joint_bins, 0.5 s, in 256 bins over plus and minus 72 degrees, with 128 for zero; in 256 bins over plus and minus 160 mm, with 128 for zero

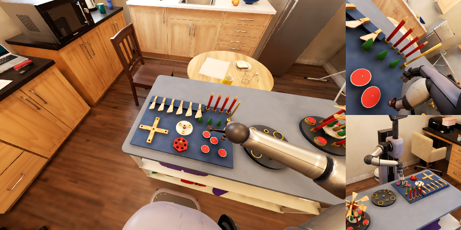R joints 86 64 80 129 -138 -81 94, 452 -168 64, 0 0 -100, 94 -35 0, 52, tips 13 7 105, 20 72 105, 5 72 105, -8 34 56. Torso joints 739. Base. Camera 122 15 603, 58 13 -81, 23 -97 0

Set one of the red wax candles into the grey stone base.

124 120 131 134 125 117 138 164 128 128 128 128 128 128 128 128 128 128 128 128 130 128 128 128
